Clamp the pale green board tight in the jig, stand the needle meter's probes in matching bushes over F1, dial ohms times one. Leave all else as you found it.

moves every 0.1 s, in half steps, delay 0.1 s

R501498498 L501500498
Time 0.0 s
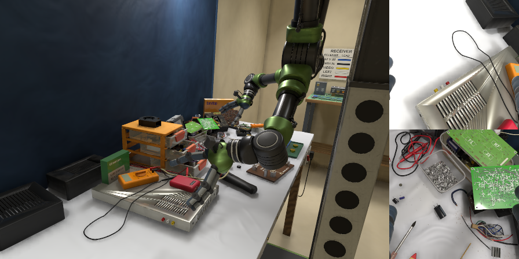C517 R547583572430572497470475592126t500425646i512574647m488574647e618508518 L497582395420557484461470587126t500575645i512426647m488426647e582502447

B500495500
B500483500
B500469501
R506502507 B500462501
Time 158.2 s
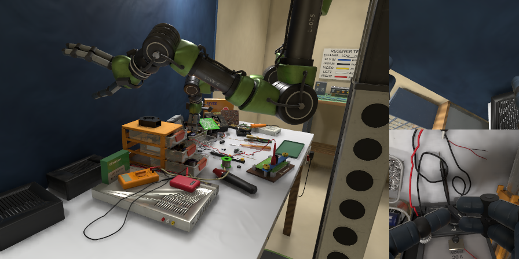C517 R504592535498600493475493403006t500488629i512511630m488511630e585524508 L431518415401509514515583553126t500575645i512426647m488426647e563529406

hold
hold
R499514493
R497530486
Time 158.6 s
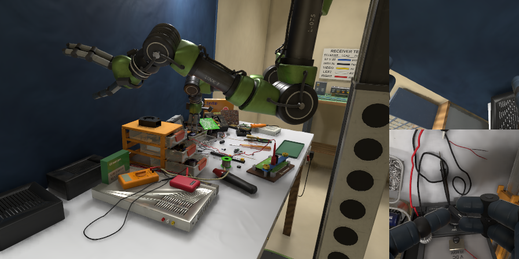C517 R503592536498600493475493403006t500488629i512511630m488511630e585524508 L430518415401509514515583553126t500575645i512426647m488426647e563529406

R496546479
R493554474
R495550476
R495540481
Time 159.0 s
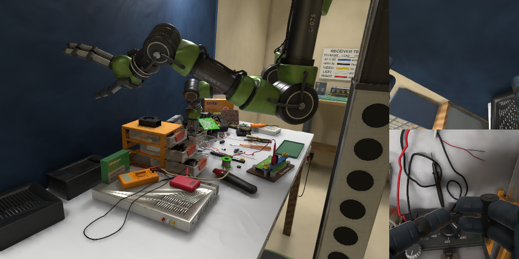C517 R503599532498600493475493403006t500488629i512511630m488511630e583523508 L431518415401509514515583553126t500575645i512426647m488426647e563529406

R496524488
hold
hold
hold
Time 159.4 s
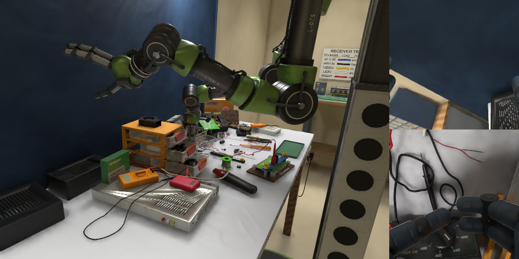C517 R502603530498600493475493403006t500488629i512511630m488511630e581522507 L430518415401509514515583553126t500575645i512426647m488426647e563529406

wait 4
R501498503
hold
hold
R497524501500502500500
R493548501
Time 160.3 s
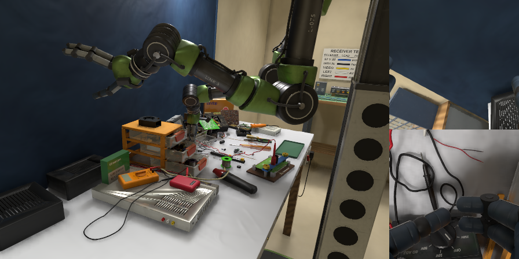C517 R502603531498600493475493403006t500488629i512511630m488511630e580522507 L430518415401509514515583553126t500575645i512426647m488426647e563529406

R489570500500504500500
R488572502
R493564501
R497548501
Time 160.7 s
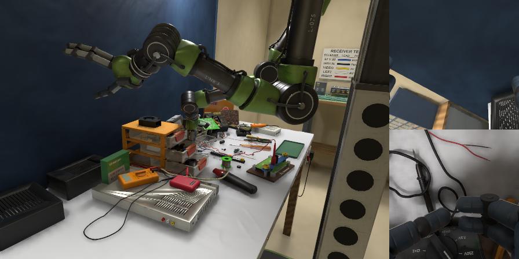C517 R500614531499600493473493404006t500488629i512511630m488511630e572518508 L430518415401509514515583553126t500575645i512426647m488426647e563529406

R500534500
R503520499
R503512499
hold
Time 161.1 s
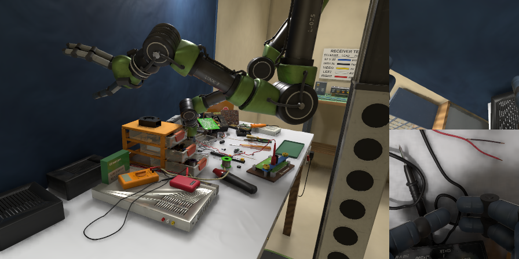C517 R499619531498600493473493404006t500488629i512511630m488511630e568516509 L430518415401509514515583553126t500575645i512426647m488426647e563529406

hold
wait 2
Rt500499501
R503504497t500503501i500496500m500496500
Rt500504501i500495500m500495500
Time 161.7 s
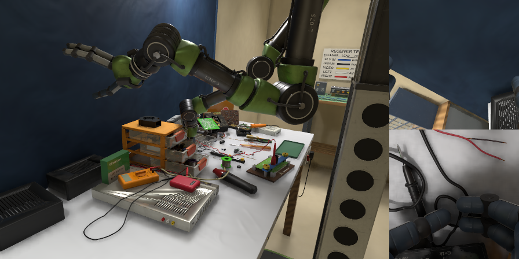C517 R499620531498600494473493404005t500488629i512511630m488511630e567515509 L431518415401509514515583553126t500575645i512426647m488426647e563529406

hold
Rt500504501i500495500m500495500
Rt500504501i500495500m500495500
R504502500t500504501i500495500m500499500
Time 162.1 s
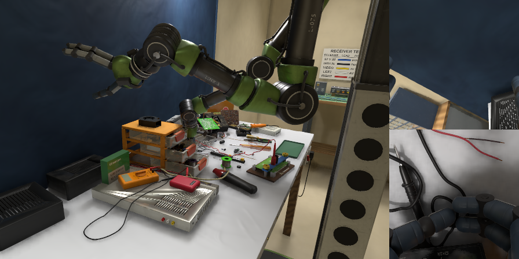C517 R499620530498600493473493404000t500494629i512506631m488508631e567515509 L431518415401509514515583553126t500575645i512426647m488426647e563529406

R505504498t500504501i500495500m500501500
R505504498t500502498i500497498m500497498
Rt500507495i500493496m500493497
R505504498t500511491i500489493m500489494
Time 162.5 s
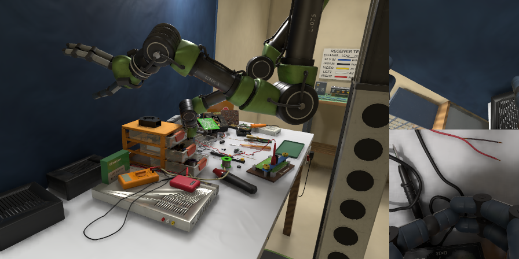C517 R499620530498600493473493404000t500496629i512505631m488507630e567515509 L430518415401509514515583553126t500575645i512426647m488426647e563529406

Rt500512491m500489495
Rm500490495
hold
hold
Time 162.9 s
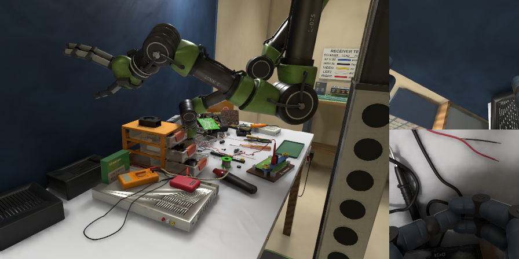C517 R499620530498600493473493404000t500498628i512503630m488504629e567515508 L430518415401509514515583553126t500575645i512426647m488426647e563529406

R506492502
R508484501
R513474501
R516466498500502500500
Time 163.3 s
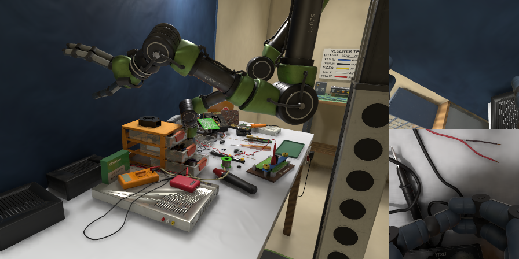C517 R499619530498600493473493404000t500498628i512503630m488504630e570517508 L430518415401509514515583553126t500575645i512426647m488426647e563529406

R522460494
R527456492
R527450492501500503500
R524444495502500505500
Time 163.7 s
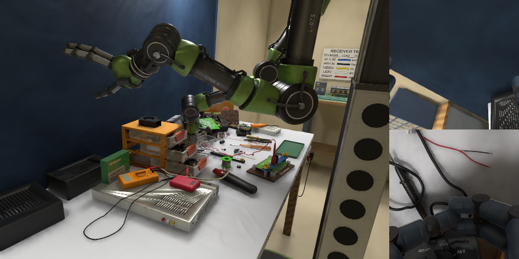C517 R502613529498600494472493404000t500498628i512503630m488504629e578521507 L430518415401509514515583553126t500575645i512426647m488426647e563529406

R519440497503500510500
R516434498503502514500
R511432500505504519500
R508428501505508524500
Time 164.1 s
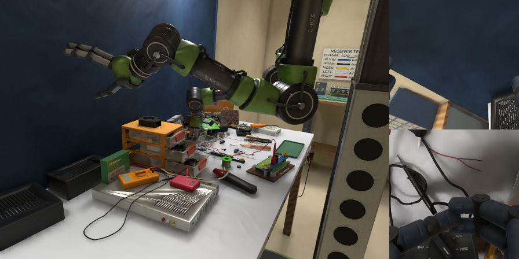C517 R505605528494600495473493404000t500498628i512503630m488503629e586524506 L430518415401509514515583553126t500575645i512426647m488426647e563529406

R506428502508510527500i500490494
R506426502508514529500
R507426505506518533500
R510426506504524534500m500492495
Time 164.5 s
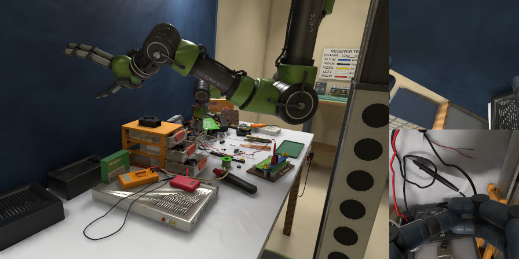C517 R505592529478598500468493406000t500498627i512503630m488503629e599528505 L430518415401509514515583553126t500575645i512426647m488426647e563529406

R512428507501526535500
R512432507501528535500
R512442507501524530500
R509456506500518522500
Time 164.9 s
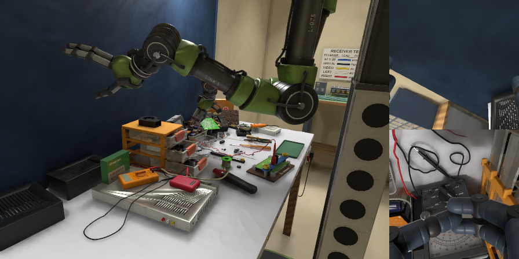C517 R506582530463593504458487410000t500499627i512502630m488503629e606529504 L430518415401509514515583553126t500575645i512426647m488426647e563529406

R507474505501510513500
R504486502500506506500t500498501i500501500m500500501
Ri500501500
Rt500499500i500499499
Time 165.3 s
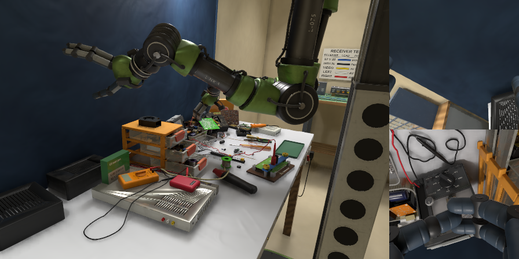C517 R507576531454588508453483414000t500497628i512503630m488503630e610529504 L430518415401509514515583553126t500575645i512426647m488426647e563529406

Rt500502499m500498499
R502500501t500501500i500499500m500500499
Rt500500501m500501500
Rt500499500i500501500
Ri500500499
hold
Rt500501500i500499500m500499500
Ri500498500
hold
Ri500499500
Rt500500501
Rt500499500
Rt500499500
Rt500500499m500500499
Rt500501500
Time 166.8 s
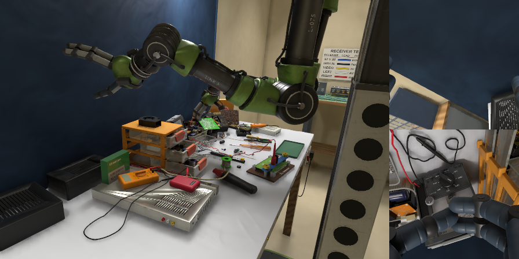C517 R507576531454588508452483414000t500496629i512504631m488504630e610529504 L430518415401509514515583553126t500575645i512426647m488426647e563529406

Rt500501500
Rt500501500i500499499
hold
hold
hold
Rm500499500
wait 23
R501504498501492498500i500500499
R501510498502482494500t500498500i500502500m500502500
R499518497504470491500t500494500i500505500m500505500
R499524497507462488500t500493501i500507500m500506500
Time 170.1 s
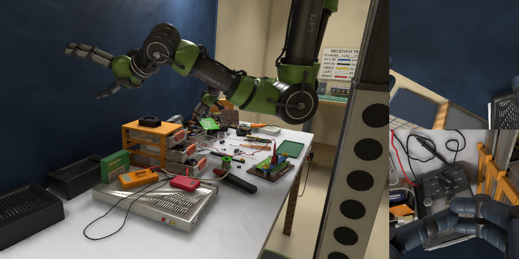C517 R507578530456589505458485410000t500494629i512505631m488506630e610529504 L430518415401509514515583553126t500575645i512426647m488426647e563529406

R497528497508456486500t500494501m500505500
R497530497508454486500
R497530497506452485500
R497530497506452485500
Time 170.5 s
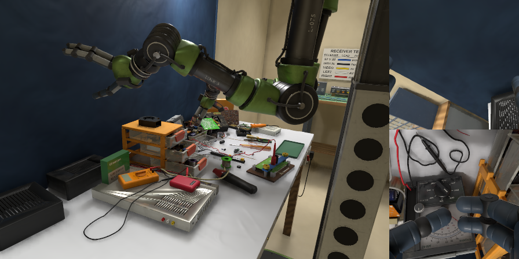C517 R506582530462593499480491402005t500488630i512511631m488511630e609529504 L430518415401509514515583553126t500575645i512426647m488426647e563529406

R500530496506452485500
R500530496506452485500
R498530495506452485500
R497528497508452486500
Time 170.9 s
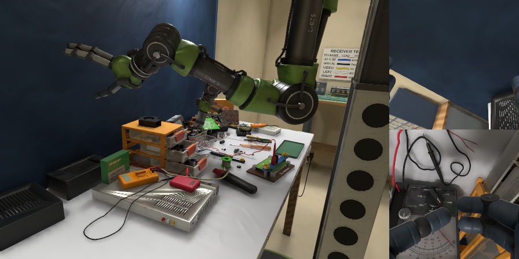C517 R506588529472596493506495400006t500488630i512511631m488511630e608529504 L430518415401509514515583553126t500575645i512426647m488426647e563529406

R495528496508452486500
R495528496508452486500
R496530494506454485500
R498530495507454483500
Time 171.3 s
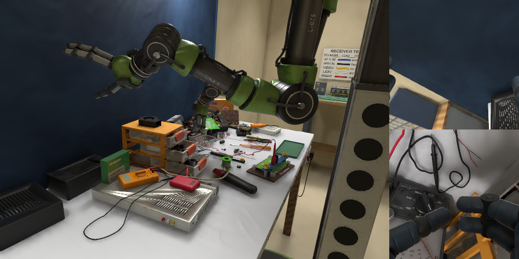C517 R505592528480598491528497404006t500488630i512511631m488511630e606529504 L430518415401509514515583553126t500575645i512426647m488426647e563529406

R498530495506454485500
R497530497508452486500
R498530495506452485500
R498530495506452485500
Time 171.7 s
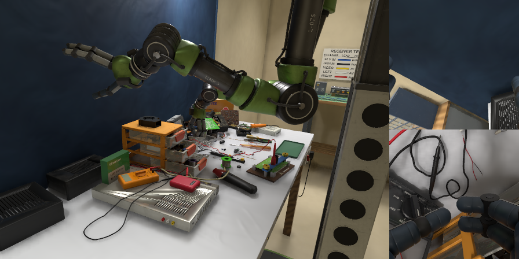C517 R504597527493599492554497416006t500488630i512511631m488511630e603528505 L430518415401509514515583553126t500575645i512426647m488426647e563529406

R496530494506454485500
R496528494505456487500
R497522497506464490500
R499516497503474493500
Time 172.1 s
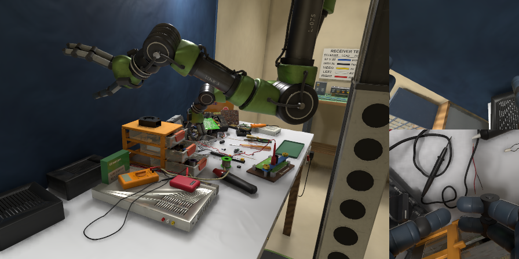C517 R504602527502600494571494430006t500488630i512511631m488511630e600528506 L430518415401509514515583553126t500575645i512426647m488426647e563529406

R501508498502484494500
R501504498501492498500
hold
hold
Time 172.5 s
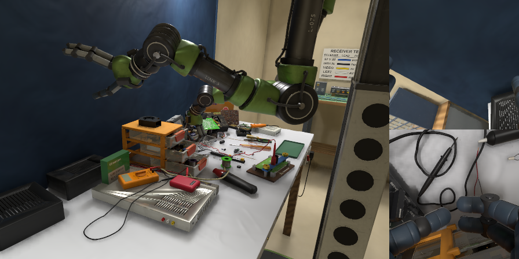C517 R504603526505600495577493437006t500488630i512511631m488511630e598527506 L430518415401509514515583553126t500575645i512426647m488426647e563529406

hold
R500524496
R497548492
R494568487
R493574486
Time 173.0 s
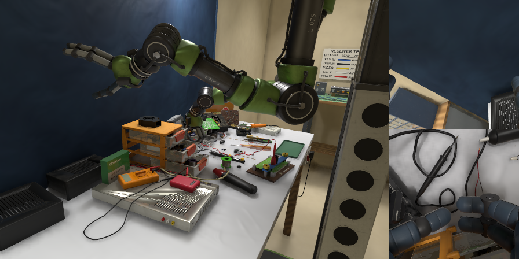C517 R503606526505600496577493437006t500488630i512511631m488511630e597527506 L431518415401509514515583553126t500575645i512426647m488426647e563529406

R494564489500500500500
R500556494
R500544500
R499524502t500499500
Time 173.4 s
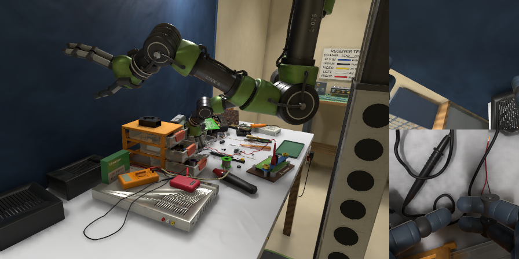C517 R502618524505600496577494437005t500489630i512511631m488511630e591526506 L431518415401509514515583553126t500575645i512426647m488426647e563529406

hold
hold
Rt500498501
Rt500498501
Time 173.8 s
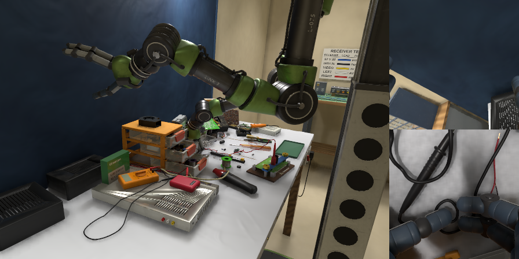C517 R502620524505600496577493437005t500489629i512511631m488511630e590526506 L430518415401509514515583553126t500575645i512426647m488426647e563529406

R502502501t500498501
hold
Rt500497502
hold
R502504501
Rt500503501i500495500m500495500
hold
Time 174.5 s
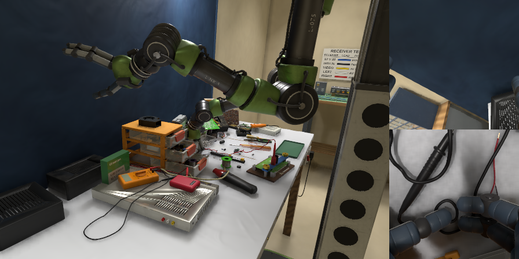C517 R502620524505600496577493437005t500489628i512511631m488511630e590525506 L431518415401509514515583553126t500575645i512426647m488426647e563529406

Rt500503501i500495500m500495500
Rt500504501i500495500m500495500
Ri500495500m500495500
R508502497t500503502i500495500m500495500
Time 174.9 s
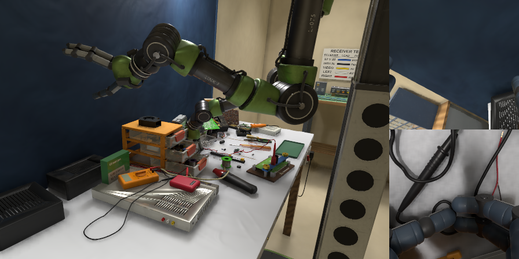C517 R501620524505600496577493437000t500493628i512506631m488506631e589525506 L430518415401509514515583553126t500575645i512426647m488426647e563529406

Rt500504501i500495499
R510504497i500496499m500496499
Rt500504497i500495497m500495497
Rt500509493i500490494m500490494
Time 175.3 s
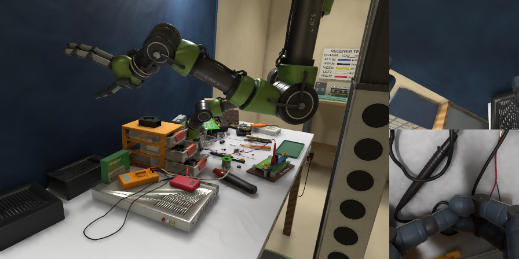C517 R501619524505600496577493437000t500495630i512504632m488504632e590525506 L431518415401509514515583553126t500575645i512426647m488426647e563529406

Rt500513489i500487491m500487491
Rt500513491i500488492m500488492
hold
hold
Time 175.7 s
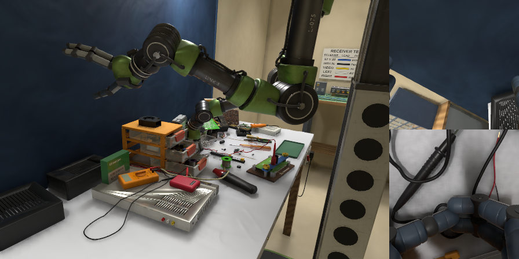C517 R502620524505600496577493437000t500496628i512502631m488502631e590525506 L430518415401509514515583553126t500575645i512426647m488426647e563529406

R507494499
R509484499
R512474498
R512466496
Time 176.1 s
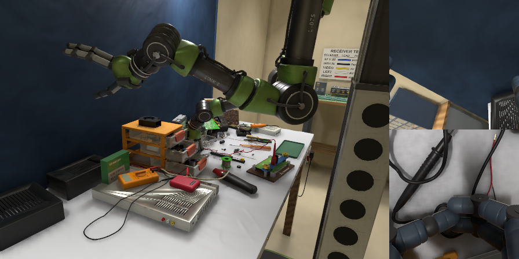C517 R503618524505600496577493437000t500496628i512502631m488502631e592526506 L430518415401509514515583553126t500575645i512426647m488426647e563529406

R517464494500502500500
R523460492
R525454493
R526450495
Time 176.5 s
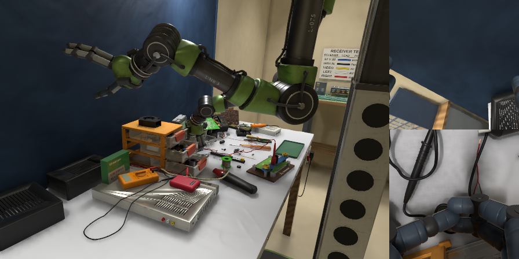C517 R505613523505600496576493436000t500496628i512502631m488502631e596527505 L430518415401509514515583553126t500575645i512426647m488426647e563529406

R523444496
R520442497500502500500
R517438500499506502500
R513436501501510503500
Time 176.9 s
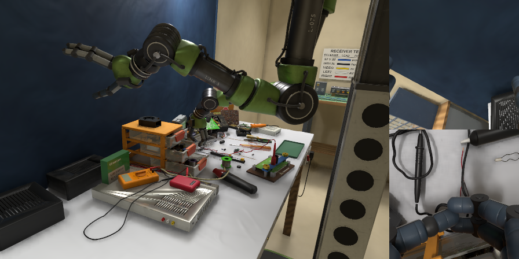C517 R508605522505600496576493435000t500496628i512502631m488502631e602528505 L430518415401509514515583553126t500575645i512426647m488426647e563529406

R509434504502514505500
R507434505502518505500
R506434507501520507500
R506434507501524509500
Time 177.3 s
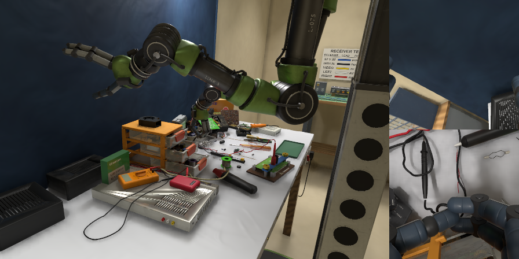C517 R509593523501600496570496429000t500496628i512502631m488502631e607529504 L430518415401509514515583553126t500575645i512426647m488426647e563529406

R506438507500532511500
R506442507499538513500
R506446507498544514500
R505446509498546514500
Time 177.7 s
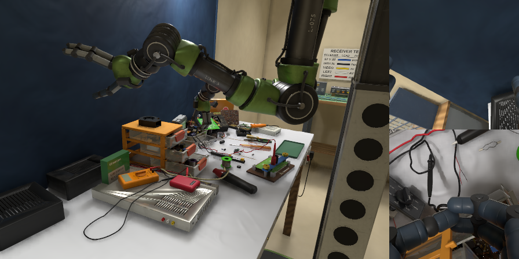C517 R510584524494600496556500417000t500496628i512502631m488502631e609529504 L430518415401509514515583553126t500575645i512426647m488426647e563529406

R505446509498548516500
R505446509498548516500
R505448509498546516500
R503452508498542514500
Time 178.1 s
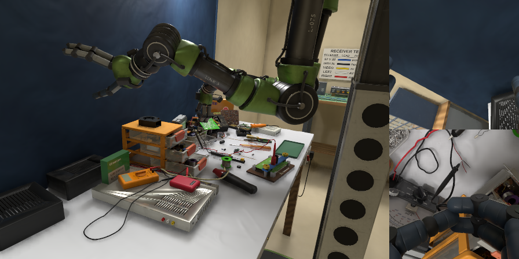C517 R510577525486599497535503406000t500496628i512502631m488502631e610529504 L430518415401509514515583553126t500575645i512426647m488426647e563529406

R504460506499536513500
R503470503499526508500
R501480503500516504500
R502490501
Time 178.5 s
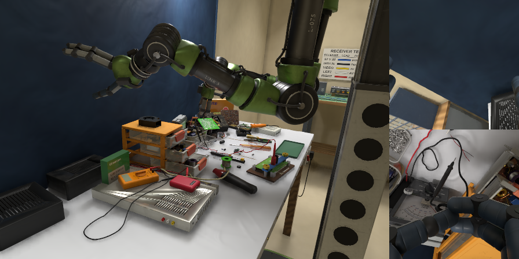C517 R510570526479598500516504401000t500496628i512502631m488502631e611529504 L430518415401509514515583553126t500575645i512426647m488426647e563529406

hold
R502498501500502500500
hold
hold
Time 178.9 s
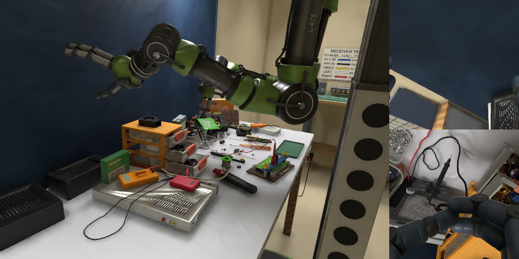C517 R510570526478598501514504401000t500496628i512502631m488502631e610529504 L430518415401509514515583553126t500575645i512426647m488426647e563529406

hold
hold
hold
R509498506496512505500
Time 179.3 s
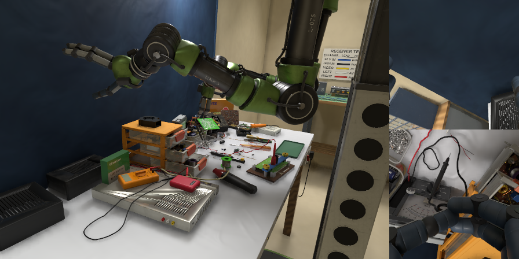C517 R510570526479598501514504401000t500496628i512502631m488502631e610529504 L430518415401509514515583553126t500575645i512426647m488426647e563529406

R514498514492526510500
R523498524487544516500
R526496532483558521500
R531494536479566524500
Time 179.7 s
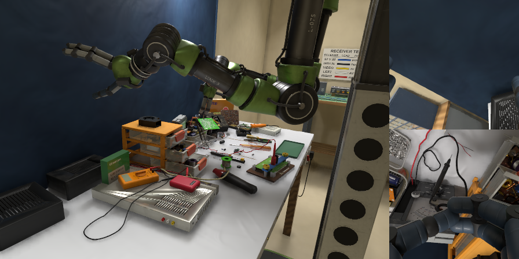C517 R512570529472596500496498400000t500496628i512502631m488502631e612529504 L430518415401509514515583553126t500575645i512426647m488426647e563529406

R530494538479570526500
R532496539479572526500
R530496538479572526500
R533496537479572526500
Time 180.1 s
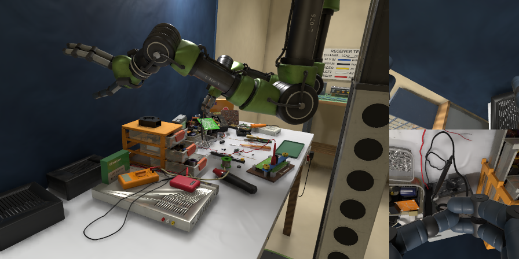C517 R516569535460592501464486408000t500496628i512502631m488502631e615529503 L431518415401509514515583553126t500575645i512426647m488426647e563529406

R531494536479572526500
R531494530477572525500
R533496520477570525500
R533496503474570526500
